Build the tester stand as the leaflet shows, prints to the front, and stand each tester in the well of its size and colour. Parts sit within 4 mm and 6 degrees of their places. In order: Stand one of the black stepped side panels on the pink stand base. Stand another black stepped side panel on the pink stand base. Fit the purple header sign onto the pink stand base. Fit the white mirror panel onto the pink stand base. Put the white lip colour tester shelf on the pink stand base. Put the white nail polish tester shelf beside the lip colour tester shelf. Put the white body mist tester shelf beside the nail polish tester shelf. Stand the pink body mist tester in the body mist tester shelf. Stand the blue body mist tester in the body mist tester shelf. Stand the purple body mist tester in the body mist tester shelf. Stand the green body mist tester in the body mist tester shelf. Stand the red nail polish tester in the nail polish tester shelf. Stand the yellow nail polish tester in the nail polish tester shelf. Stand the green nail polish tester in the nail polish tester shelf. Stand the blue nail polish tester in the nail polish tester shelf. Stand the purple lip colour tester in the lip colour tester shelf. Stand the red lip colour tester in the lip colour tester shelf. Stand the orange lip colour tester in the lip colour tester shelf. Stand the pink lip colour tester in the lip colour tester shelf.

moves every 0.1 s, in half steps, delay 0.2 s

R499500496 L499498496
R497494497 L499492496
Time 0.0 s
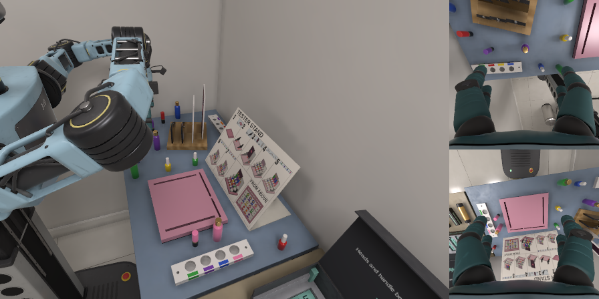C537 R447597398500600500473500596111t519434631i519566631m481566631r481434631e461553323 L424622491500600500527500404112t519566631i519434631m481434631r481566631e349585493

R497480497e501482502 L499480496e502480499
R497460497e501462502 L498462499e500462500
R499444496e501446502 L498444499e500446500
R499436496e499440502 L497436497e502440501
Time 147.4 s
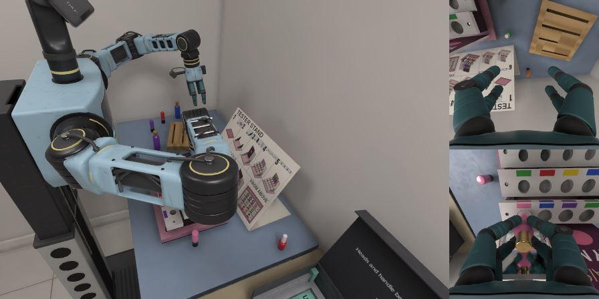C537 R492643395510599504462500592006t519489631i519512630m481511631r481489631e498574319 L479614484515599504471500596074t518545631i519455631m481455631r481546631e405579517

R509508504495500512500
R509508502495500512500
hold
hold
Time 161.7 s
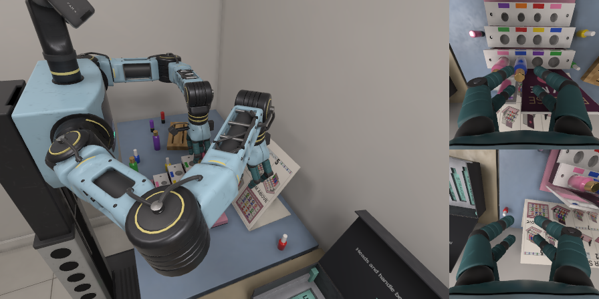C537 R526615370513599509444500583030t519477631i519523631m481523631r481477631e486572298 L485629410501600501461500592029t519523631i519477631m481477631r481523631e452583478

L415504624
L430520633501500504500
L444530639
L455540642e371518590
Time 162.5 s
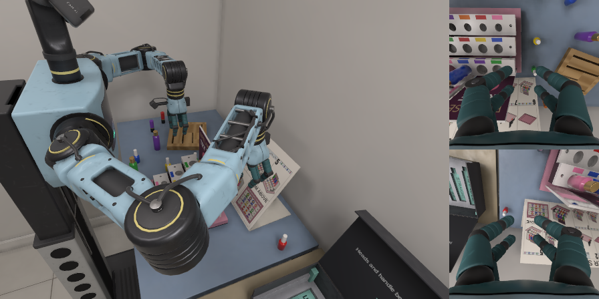C537 R526615371513599509444500583030t519477631i519523631m481523631r481477631e485572298 L463631450501600500462501592035t519526631i519474631m481474631r481526631e419587512

L446560632
L439562628
L432560619
L433556605
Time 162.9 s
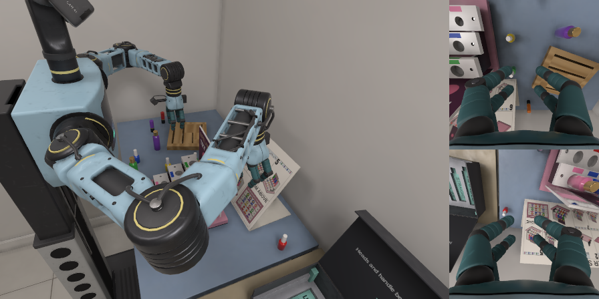C537 R525615371513599509444500583030t519477631i519523631m481523631r481477631e486572298 L456641473501600500462501592035t519526631i519474631m481474631r481526631e395588519

L436548587
L447538566
L460526546501500502500
L476516525
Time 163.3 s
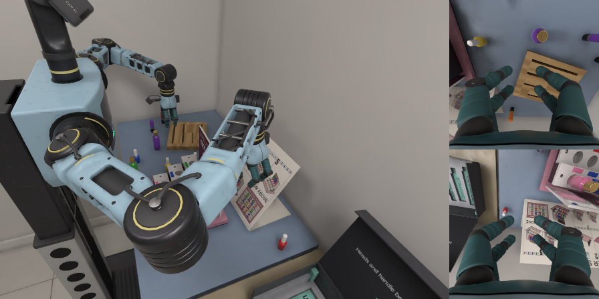C537 R525615371513599509444500583030t519477631i519523631m481523631r481477631e486572298 L446651491501600500462500592035t519526631i519474631m481474631r481526631e374586518

hold
hold
hold
hold
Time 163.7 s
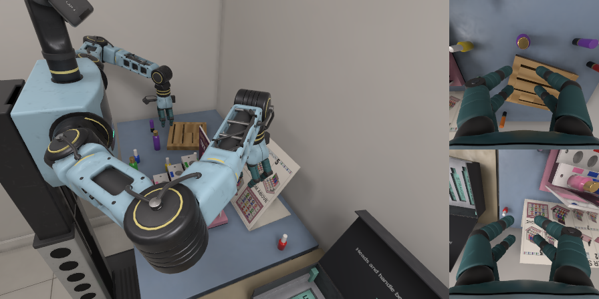C537 R525615371513599509444500583030t519477631i519523631m481523631r481477631e486572298 L441654497500600500462500592035t519526631i519474631m481474631r481526631e368584516

hold
hold
L499498496
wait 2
L499500498
hold
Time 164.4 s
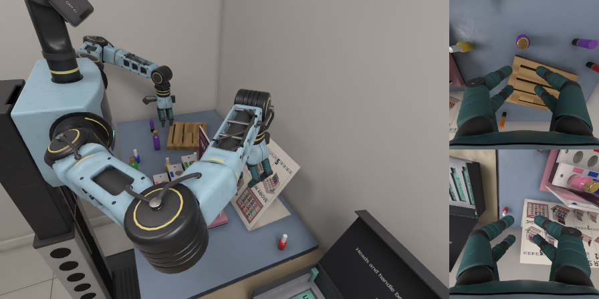C537 R525615371513599509444500583030t519477631i519523631m481523631r481477631e486572298 L441654497500600500462500592035t519526631i519474631m481474631r481526631e368584517

hold
B496500500
B484500499
B472501498
B468501498
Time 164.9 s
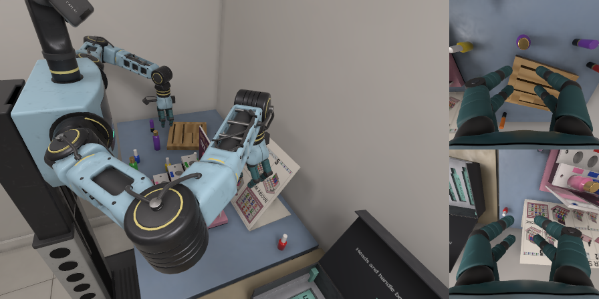C537 R524616370512599508444500583030t519477631i519523631m481523631r481477631e483572296 L440655496499600500462500592035t519526631i519474631m481474631r481526631e366584515

B475501499
hold
hold
hold
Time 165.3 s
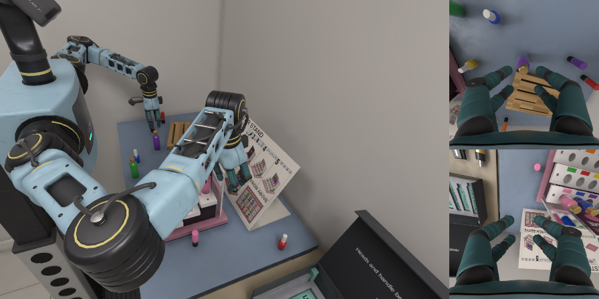C537 R510614365514599509444500583030t519477631i519523631m481523631r481477631e473572292 L427653491501600500462500593035t519526631i519474631m481474631r481526631e357584512

hold
L493496496
hold
hold
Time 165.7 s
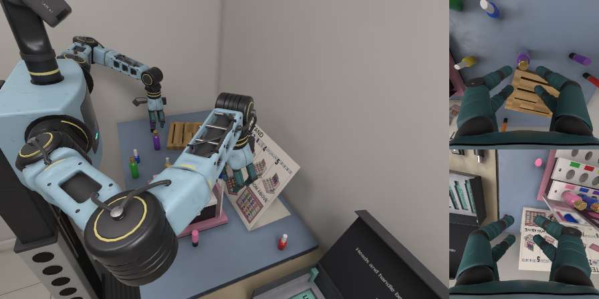C537 R515615366512599508444500583030t519477631i519523631m481523631r481477631e473572293 L431655492499600500462500593035t519526631i519474631m481474631r481526631e357584512

hold
hold
hold
hold
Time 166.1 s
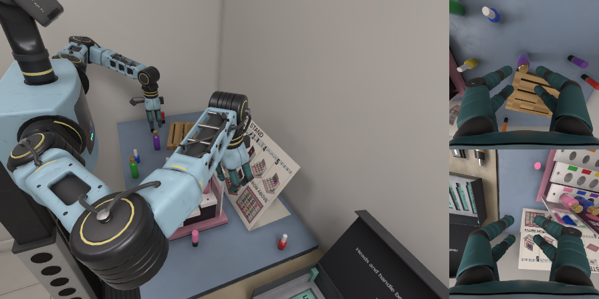C537 R513615366513599509444500583030t519477631i519523631m481523631r481477631e473572293 L429654492500600500462500593035t519526631i519474631m481474631r481526631e357584512

hold
hold
L496514499
L496528499
